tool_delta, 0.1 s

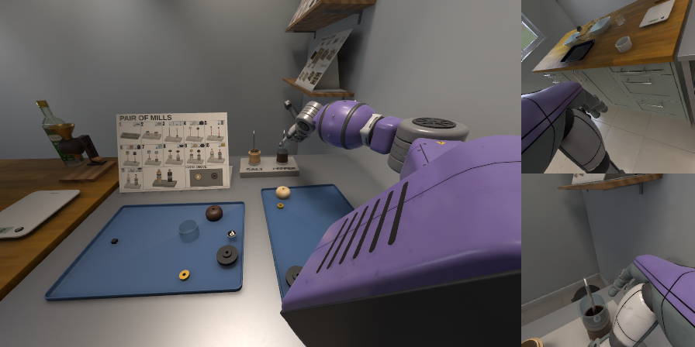R 112 284 738, -49 76 42, 65 0 76, 46, tips 15 5 124, 15 88 125, 7 43 73, -10 40 65. L -500 207 -328, 0 100 0, 78 0 -62, 96, tips 15 12 123, 21 -106 124, 4 -106 125, -13 -107 122. Base. Head -52 31. Camera 1343, 0 51 86, 100 0 0

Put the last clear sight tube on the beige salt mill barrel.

R493449498506500493500t500500500i500500500m500500500r500500500 L500500500 B500500500 E500500
